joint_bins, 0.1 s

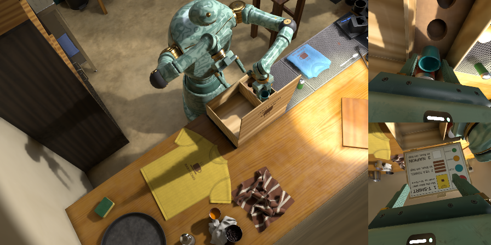R joints 144 37 -84 117 -128 108 -140, 500 -113 398, 74 9 -67, -11 99 1, 109. L joints 112 22 -95 98 -126 102 -136, 547 60 115, 21 0 -98, 1 100 0, 59. Torso joints 220. Base. Camera 1142 -649 1650, -43 15 -89, 58 80 -15

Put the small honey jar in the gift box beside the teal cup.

128 128 128 128 128 128 128 252 131 128 129 128 130 130 126 137 128 128 128 128
